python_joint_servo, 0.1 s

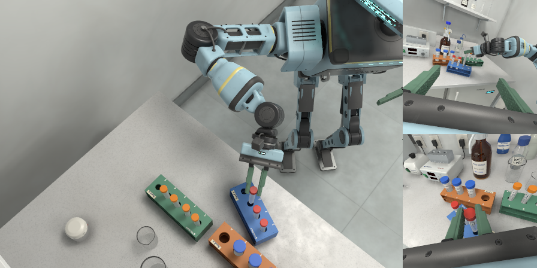R joints 8 109 29 123 -129 60 74, 565 -436 176, 81 -25 -52, -27 -96 5, 21. L joints 83 14 -32 136 -124 68 21, 414 -47 259, 34 -93 -10, -94 -35 6, 110. Torso joints 352. Camera 919 -547 1175, -47 -2 -88, 4 100 -4
right.servo_j([0.148, 1.901, 0.499, 2.153, -2.253, 1.047, 1.284])
right.gripper.move(0.021)
left.servo_j([1.445, 0.246, -0.558, 2.365, -2.167, 1.178, 0.373])
left.gripper.move(0.110)
torso.move(0.352)

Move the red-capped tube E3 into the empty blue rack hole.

right.servo_j([0.104, 1.887, 0.483, 2.168, -2.323, 1.032, 1.330])
right.gripper.move(0.016)
